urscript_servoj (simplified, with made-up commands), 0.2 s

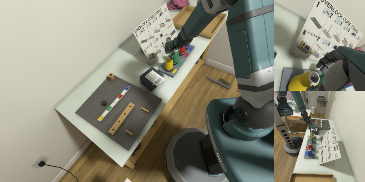R joints 75 37 114 -8 -1, 214 -526 947, -1 1 -100, 27 -96 -1, 49, tips 15 15 125, 21 79 125, 4 79 126. Torso joints 719. Base. Camera 380 178 1636, 7 -55 -83, -99 4 -11
servoj([1.3124, 0.6479, 1.9957, -0.1381, -0.0198])
rq_move(124)
set_thumb([0.015, 0.015, 0.125])
set_index([0.021, 0.079, 0.125])
set_middle([0.004, 0.079, 0.126])
set_torso([0.719])
set_base([0.000, 0.000, 0.0000])

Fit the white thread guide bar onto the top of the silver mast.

servoj([1.3120, 0.6392, 1.9947, -0.1277, -0.0196])
set_thumb([0.015, 0.014, 0.125])
set_base([0.000, 0.000, 0.0003])
